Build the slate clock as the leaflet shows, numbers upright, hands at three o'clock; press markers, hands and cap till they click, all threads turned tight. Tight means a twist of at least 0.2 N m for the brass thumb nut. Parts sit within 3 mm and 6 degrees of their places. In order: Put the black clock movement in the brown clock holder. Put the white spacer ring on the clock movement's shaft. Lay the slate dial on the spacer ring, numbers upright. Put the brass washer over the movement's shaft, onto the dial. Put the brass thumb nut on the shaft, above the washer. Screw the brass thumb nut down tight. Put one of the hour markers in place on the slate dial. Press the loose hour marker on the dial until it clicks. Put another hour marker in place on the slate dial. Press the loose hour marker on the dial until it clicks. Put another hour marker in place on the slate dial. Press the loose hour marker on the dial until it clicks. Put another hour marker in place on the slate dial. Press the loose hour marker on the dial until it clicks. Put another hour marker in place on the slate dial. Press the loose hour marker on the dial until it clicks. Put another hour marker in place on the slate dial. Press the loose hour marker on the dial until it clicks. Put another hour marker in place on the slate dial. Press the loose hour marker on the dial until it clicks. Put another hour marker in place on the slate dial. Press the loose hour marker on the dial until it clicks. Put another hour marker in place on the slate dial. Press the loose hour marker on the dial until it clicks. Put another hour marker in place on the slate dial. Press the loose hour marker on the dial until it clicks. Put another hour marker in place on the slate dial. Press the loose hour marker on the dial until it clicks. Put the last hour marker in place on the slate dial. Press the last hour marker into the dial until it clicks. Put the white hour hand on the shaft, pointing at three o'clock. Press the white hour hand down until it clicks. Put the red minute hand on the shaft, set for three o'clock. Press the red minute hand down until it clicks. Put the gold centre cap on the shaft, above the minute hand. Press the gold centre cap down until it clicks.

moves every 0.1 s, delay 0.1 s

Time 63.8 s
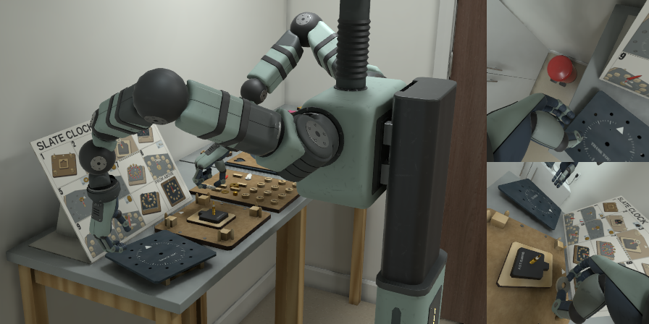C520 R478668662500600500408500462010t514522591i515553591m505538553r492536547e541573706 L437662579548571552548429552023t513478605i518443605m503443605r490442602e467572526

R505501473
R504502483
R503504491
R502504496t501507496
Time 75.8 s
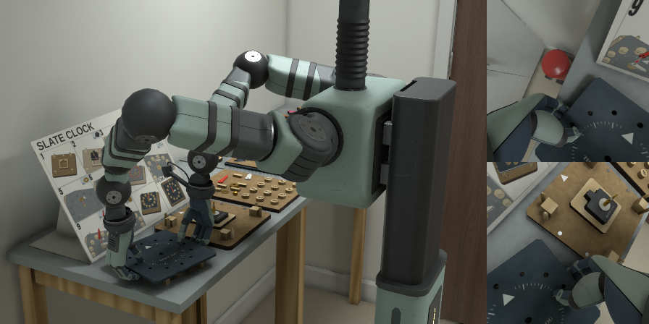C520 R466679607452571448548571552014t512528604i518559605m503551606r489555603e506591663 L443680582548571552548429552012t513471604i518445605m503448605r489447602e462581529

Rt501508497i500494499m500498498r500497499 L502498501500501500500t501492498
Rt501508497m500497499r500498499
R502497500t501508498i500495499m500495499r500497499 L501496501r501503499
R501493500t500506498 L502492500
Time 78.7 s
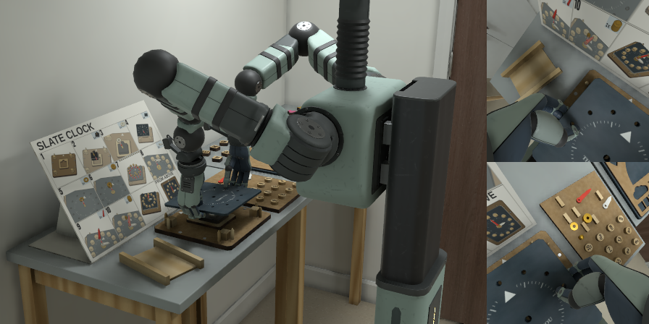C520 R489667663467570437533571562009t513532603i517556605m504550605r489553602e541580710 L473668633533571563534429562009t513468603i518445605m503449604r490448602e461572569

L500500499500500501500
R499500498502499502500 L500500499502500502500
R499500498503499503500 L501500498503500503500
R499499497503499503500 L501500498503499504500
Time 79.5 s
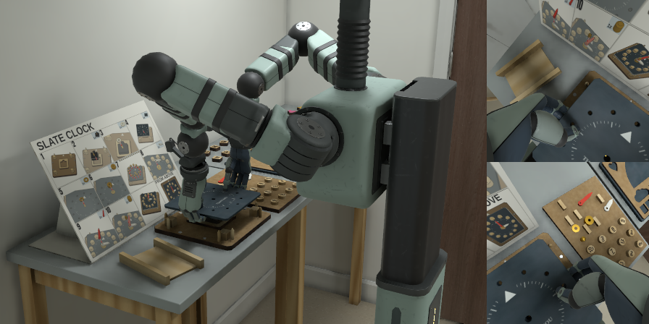C520 R489669663464571440528570566009t513532603i518556605m504550605r489553602e541580709 L473670633529569566536428560009t513469603i517445605m503449605r490448602e460574568

R500506498 L500506499
R500504497 L500503499
L501501499
hold
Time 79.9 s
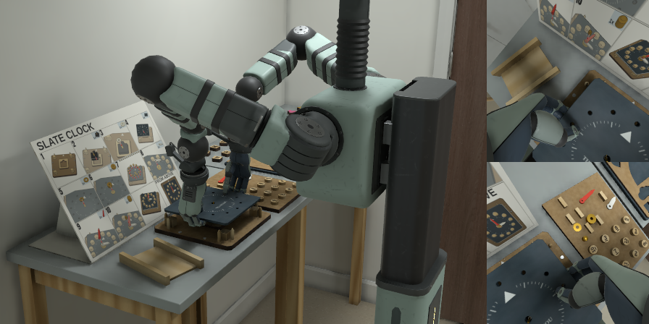C520 R488672663464571440529570565009t513532603i518556605m504550605r489553602e540583710 L473673633529569566536428560009t513469603i517445605m503449605r490448602e460575569

hold
hold
R500501498 L500499500
R500502498500500500500 L499500500499501501500
R500503497 L499502500
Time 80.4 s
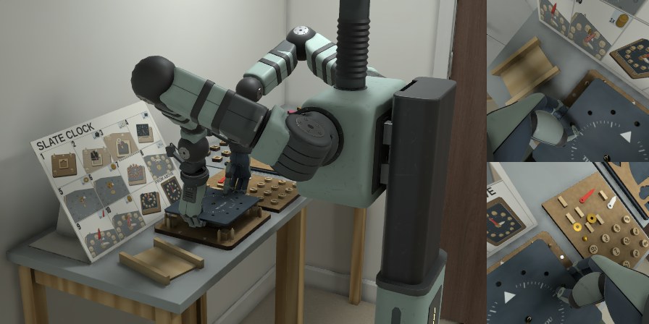C520 R489672663464571440529570565009t513532603i518556605m504550605r489553602e540583710 L473673633529569566536428560009t513469603i517445605m503449605r490448602e460576569

R500504497 L500504499
R500505498 L501505499
R500506498 L501505499
R501506497 L500505499t501496499i500508498m500501500r499502499
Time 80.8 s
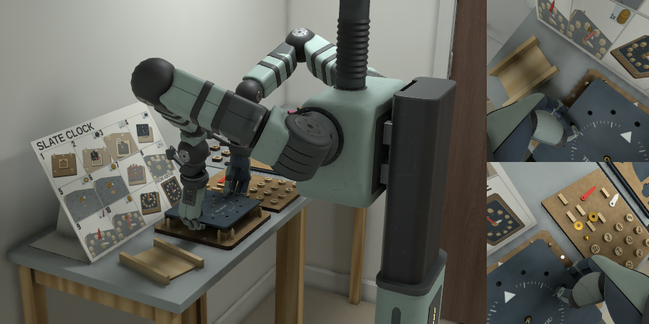C520 R488674663464571439529570565009t513532603i518556605m504550605r489553602e539584710 L473675633529570565537429560009t513469603i517445605m503449605r490448602e459577570

R501505498 L500505500
R500505498 L500504500
R500504498t499503499i500496499m500496498 L500503499t501497499i500506498
R500502497t500501500i500499500m500499500r500499500 L500502499t500499500i500502500m500500499r500501500
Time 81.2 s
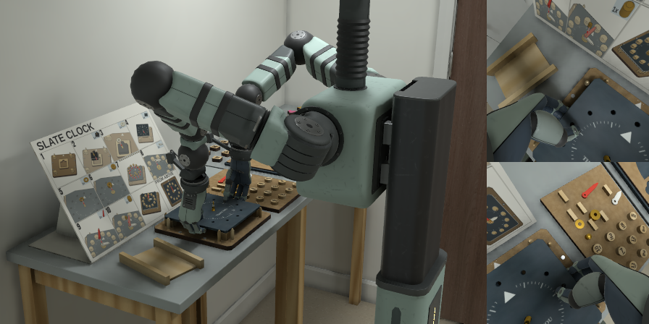C520 R489677663464571440529570565009t513532603i518556605m504550605r489553602e539586710 L473678633529570565537429560009t513469604i517445605m503449605r489448602e459578571

Rt500499500i500501500m500501500r500501500 Lt500501500i500499500m500499500r501500500
Lr500499500
R500501498500500500500t500499500m500501500r500501500 Lt500501500i500499500m500498500r500498500
R500501498t500498500i500501500m500501500r500502500 Lt500501500i500499500m500498500r500498500
Rt500497500i500502500m500502500r500503500 Lt500503500i500497500m500497500r500497500
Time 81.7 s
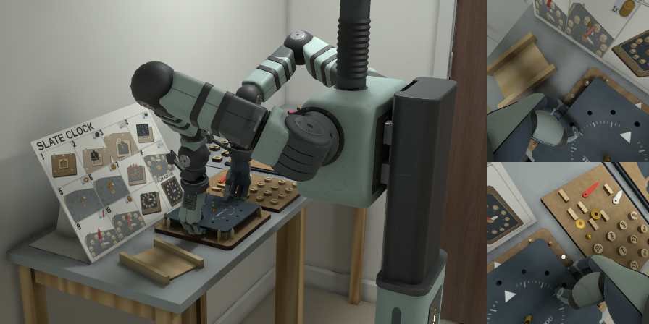C520 R488677663463571439528570565012t513531603i518558605m504552606r489554602e538586710 L473678633529570565537429560012t513470604i517444605m503448605r489448602e459579571

Rt500497500i500502500r500501500
R501500500 L500500498i500499500
R503500503i500499500 L498499495t500501500i500501500
R506499508t500499500i500498500 L496499491i500502500
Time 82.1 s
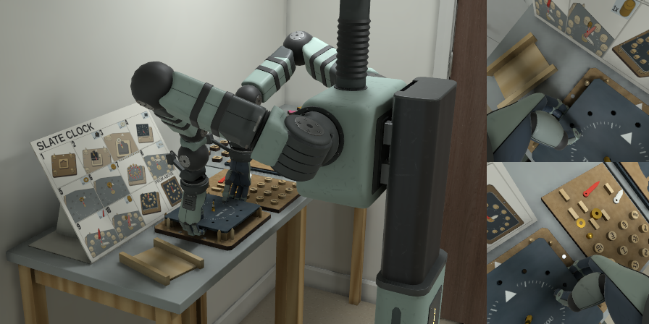C520 R488677663463571439528570565017t513527603i518560605m504553606r489556602e538586710 L473678633529570565537429560018t513473604i517441605m503445605r489445602e459579571

R509497514i500497500 L493498485i500503500
R511493517t500501500 L491493481i500502500
R508480512t500498501i500498500m500503500r500501500 L494480485t500502500m500499500r500499500
R504468505t500497501 L497467493t500503501
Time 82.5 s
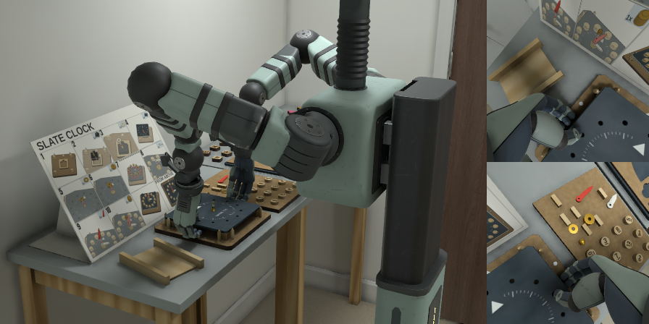C520 R492676669463571440528570565016t513527603i518558605m504553606r489556602e544585713 L470677627529570565537429560017t513473604i517444605m503445605r489445602e458577565

R502467501 L500466497t500503501
R501474500t500497500i499499500 L501474498e506488490
R500485500 L501486500t500501500
L500495500t500501500
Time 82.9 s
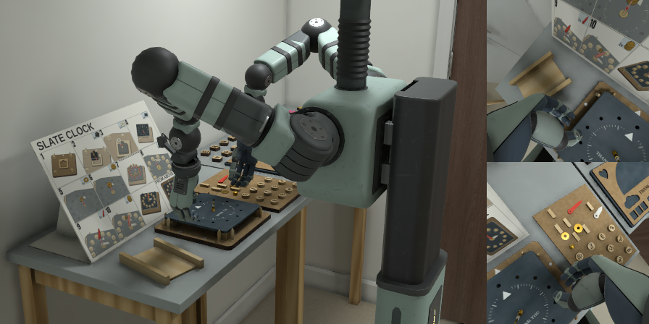C520 R493663670463571440528570565020t513524604i518556605m504556606r489556602e550578713 L469664625529570565537429560020t512477604i517444605m503444605r489444602e462569558

hold
hold
R501499499
hold
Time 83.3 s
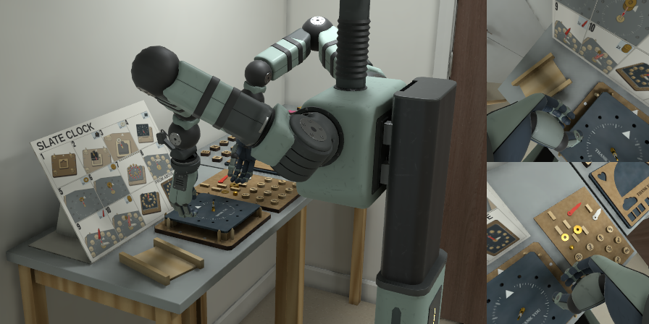C520 R492662671464571440528570565021t513522604i517556605m504556606r489556602e550577713 L469663626529570565537429560021t512477604i517444605m503444605r489444602e462569558

R500499498
R500499498
hold
R501499499
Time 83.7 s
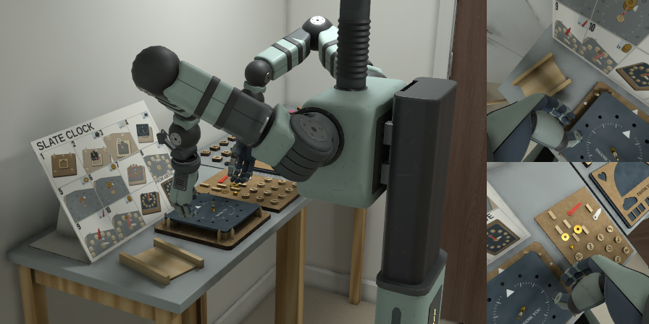C520 R492662670464571440528570565021t513522604i517556605m504556606r489556602e550577713 L469663626529570565537429560021t512477604i517444605m503444605r489444602e462569558

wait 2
Rt504502501i501504501
Rt523512498i501519501m500510503r500505501
Rt539528487i503544492m499537502r499515502
Rt539542473i504550483m500553493r498540497
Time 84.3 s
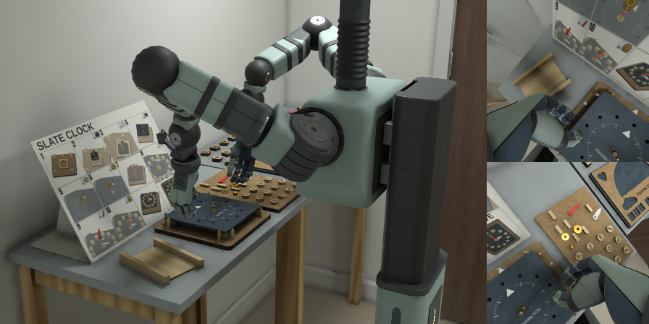C520 R492662670464571440528570565022t520525605i518562606m504558606r489557602e550577713 L469663626529570565537429560021t512477604i517444605m503444605r489444602e462569558

Rt518549464i504543477m500558478r497551487
Rt498541467i502522484r497546480
Rt488524481i501510491
Rt491509494i499500500m500503497
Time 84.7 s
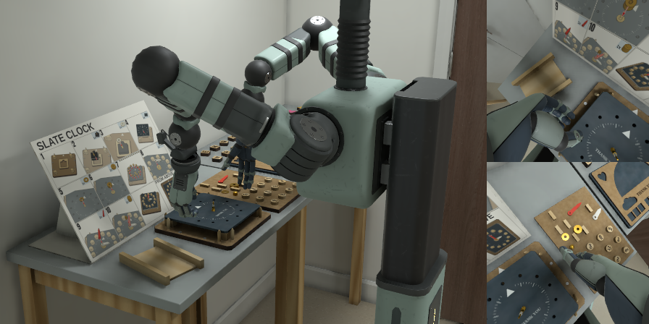C520 R492662670464571440528570565030t558577569i522616586m503623592r486610593e550577713 L469663626529570565537429560021t512477604i517444605m503444605r489444602e462569558

Rt496495505i494482515m500483511r500495503
Rt495482511i491454524m500439515r502458517
Rt486470510i494432518m501416487r505424499
Rt476463502i498441506m502433463r506426467
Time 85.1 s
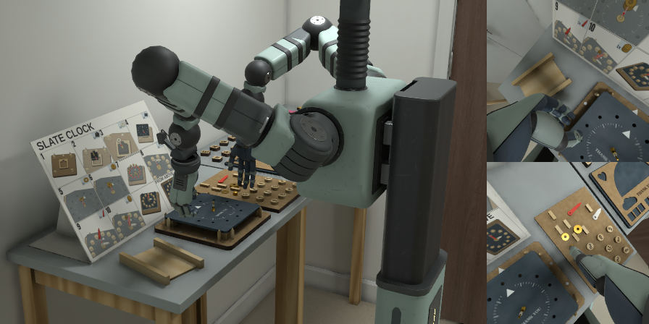C520 R492662670464571440528570565010t547580569i516600599m503604602r485607594e550577713 L469663626529570565537429560021t512477604i517444605m503444605r489444602e462569558

Rt477468496i501466498m502469462r505457456
Rt484480495
Rt491490497i500499500m500499493
Rt497497498i500499500m500500497r500500496
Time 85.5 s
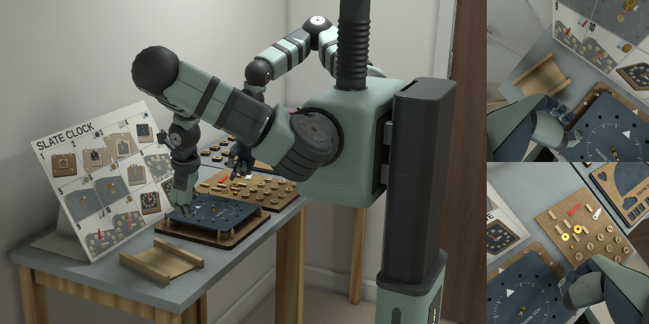C520 R492662670464571440528570565000t523541571i514544606m505537565r492534559e550577713 L469663626529570565537429560021t512477604i517444605m503444605r489444602e462569558

R500499504501499500500t498498498i500497499 L501499500501504502500
R498499512502497501500 L500498500501511505500
R497499516504492501500 L500497500501516507500
R498499514506487502500e500501500 L500497500501517507500
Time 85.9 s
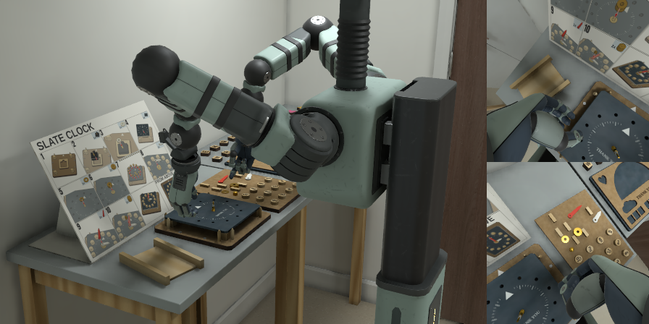C520 R492662673464572440527569567000t519538568i514541605m505537563r492534556e551577713 L469663626532571563544430556021t512477604i517444605m503444605r489444602e462568558

R498499511508485503500 L500497499501517507500
R498499510509484503500 L500497499502517507500
R498498510509484503500 L500497499502517507500
R498499510508484503500 L499497499501517508500
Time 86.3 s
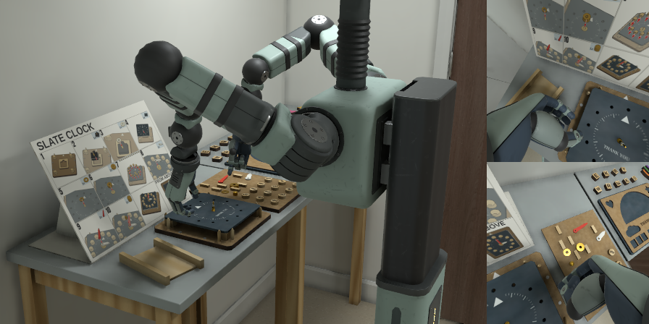C520 R491662679475577442509562578000t518537567i515541605m505537562r492534555e551576713 L469662626540573555564435541021t512477604i517444605m503444605r489444602e463567557

R498499510508484502500 L499498499501517508500
R498499510509484502500 L500498499502517507500
R498499510509484503500 L500498498502517507500
R498499509508484503500 L500498498501517507500
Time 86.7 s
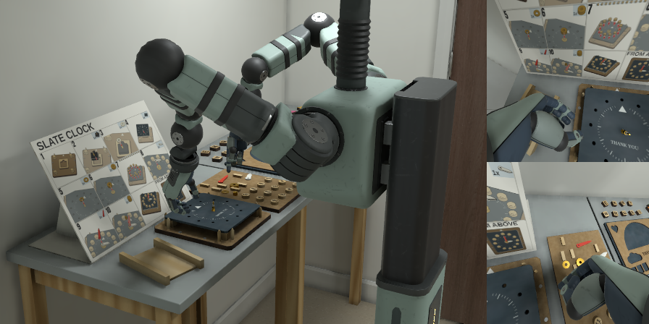C520 R490662684486584447486551585000t518537567i515541605m505537562r492534555e551574712 L469661625544577546579442520021t512477604i517444605m503444605r489444602e464565556

R498499509508484503500 L500498498501517507500
R499499510508484503500 L500498499502517507500
R499499510508484503500 L499498499502517508500e497504493
R498499509509484503500e503503503 L499498498501517508500
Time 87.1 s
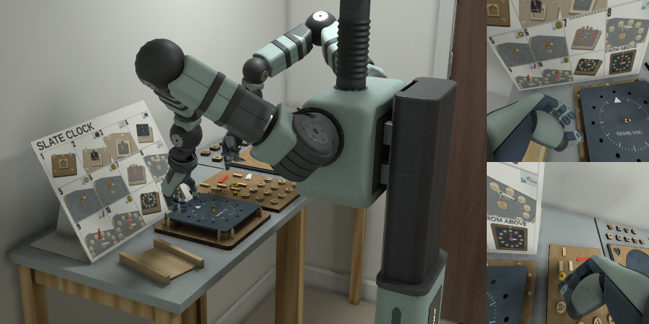C520 R489662688494589456463539584000t518537567i515541605m505537562r492534555e553573712 L468661624547581535587451497021t512477604i517444605m503444605r489444602e464565554

R498500509509485503500 L500499498501517507500
R499502509508485502500 L500499498502517507500
R499503509508484502500 L500498498502517507500
R499504508508484503500 L500498498501517507500
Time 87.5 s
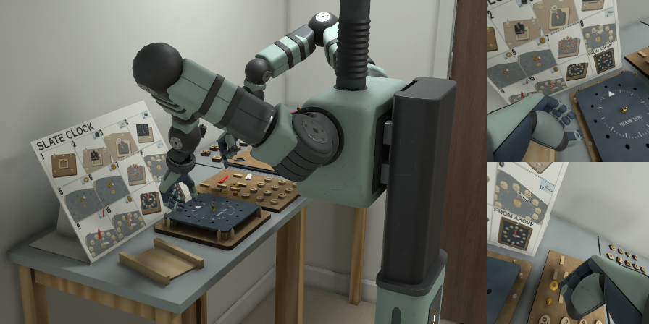C520 R488662693500594467442527577000t518537567i515541605m505537562r492534555e555574713 L468660624545586525588462472021t512477604i517444605m503444605r489444602e464566550

R499506507508484503500 L500499498501517507500
R500507506508484503500 L500499499502517507500
R500508504509484503500 L500499498502517508500
R500509502509484503500 L501499498501517508500
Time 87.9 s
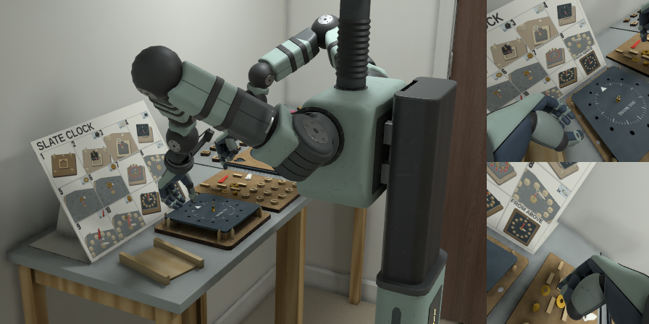C520 R487665697502598479424515563000t518537567i515541605m505537562r492534555e557577715 L467660623541590516581472449021t512477604i517444605m503444605r489444602e463567547

R500510501508484503500 L501499498501517507500
R501511501508484503500 L500499498502517507500
R501511500508485502500 L500499498502517507500
R501511499506488502500 L501499497501517507500
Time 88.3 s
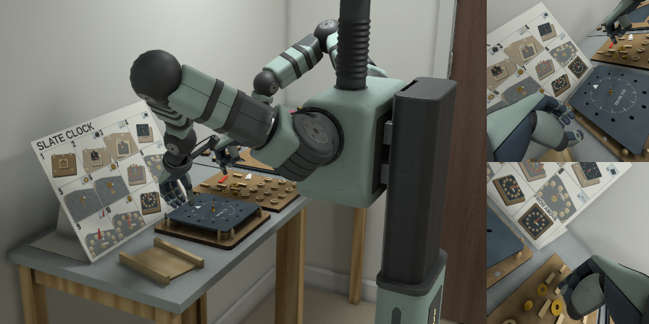C520 R487670699501600493410504544000t518537567i515541605m505537562r492534555e559580717 L467660622533594508568482429021t512477604i517444605m503444605r489444602e463568544

R501509498504492502500 L500499497501517507500e498506492
R501504499502496501500 L500499498501517507500
Re500504501 L501499498502517507500
L501499497502517507500
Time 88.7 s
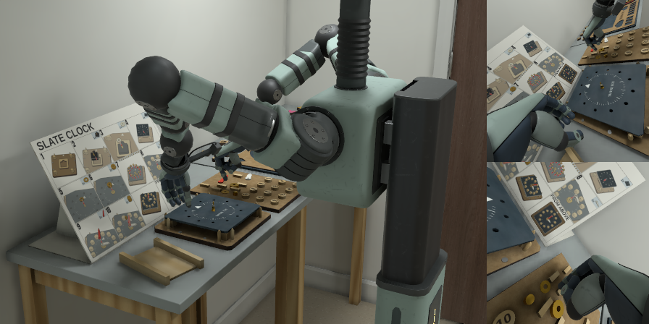C520 R487673699500600500405500532000t518537567i515541605m505537562r492534555e560583719 L466660621524597502548489413021t512477604i517444605m503444605r489444602e463570540

L501499497501517508500
R501499499 L500499498501517508500
L501500498502517507500
L501500497502517507500
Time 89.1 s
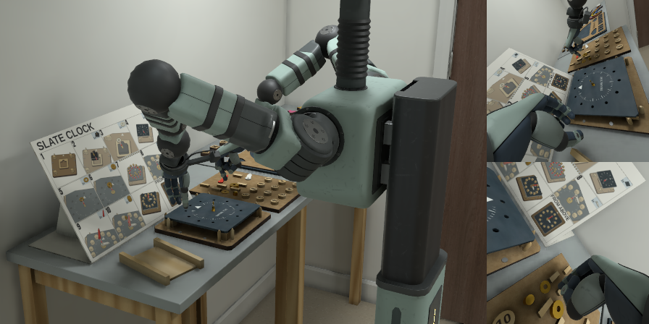C520 R487673699500600500405500532000t518537567i515541605m505537562r492534555e560584719 L466660620513599499525496403021t512477604i517444605m503444605r489444602e463571538

L501500497501517507500
L500499497501517507500
L501499498501513506500
L501499499501506503500
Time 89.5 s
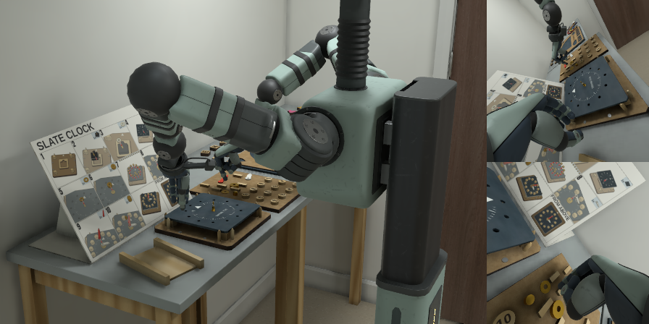C520 R487673699500600500405500532000t518537567i515541605m505537562r492534555e560584719 L466660619502600499499499400021t512477604i517444605m503444605r489444602e463572536

hold
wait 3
L500500499
hold
L501500499
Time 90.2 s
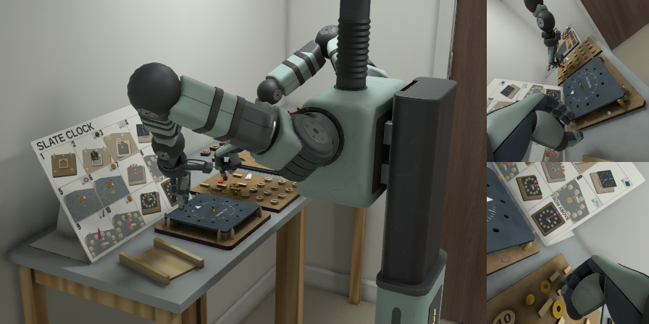C520 R487673699500600500405500532000t518537567i515541605m505537562r492534555e560584719 L465660619500600500494500400021t512477604i517444605m503444605r489444602e463572536

L501500499
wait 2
R500509494
R499519490
R499518492
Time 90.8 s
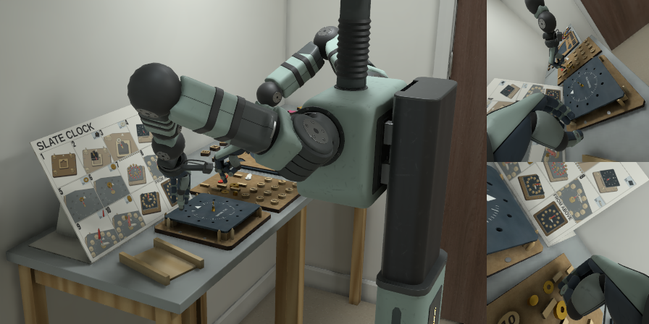C520 R487676697500600500405500532000t518537567i515541605m505537562r492534555e559584719 L466660619500600500494500400021t512477604i517444605m503444605r489444602e463572536

R500511497
R501507500
R502505499i500499500
R502505495i500499500
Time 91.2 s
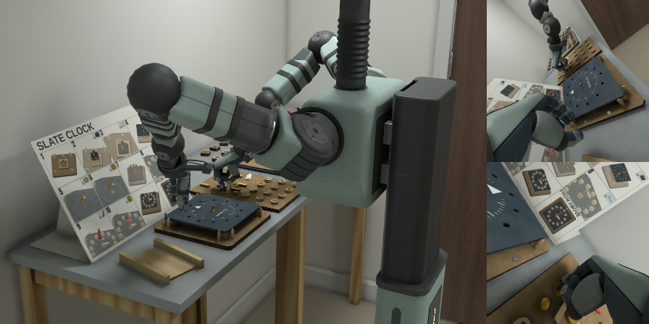C520 R486681696499600500405499532000t518537567i515539604m505537562r492534555e556587718 L466660619500600500494500400021t512477604i517444605m503444605r489444602e463572536

R502505491i500501500
R501505490i500502501
R501504490i500502501
hold
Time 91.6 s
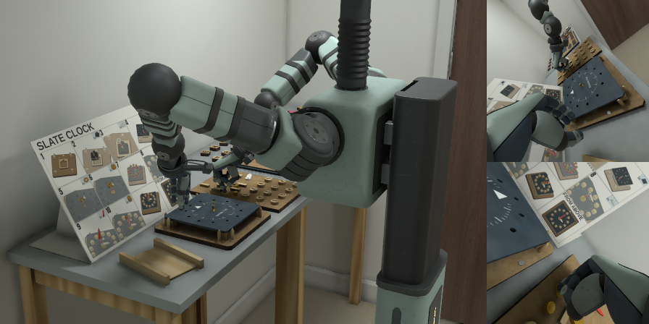C520 R486681693499600500405499532000t518537567i515537604m505537562r492534555e553587718 L466660619500600500494500400021t512477604i517444605m503444605r489444602e463572536

R502504497i499503501
R502500499i499504501
R503496499i499505502
R502491500
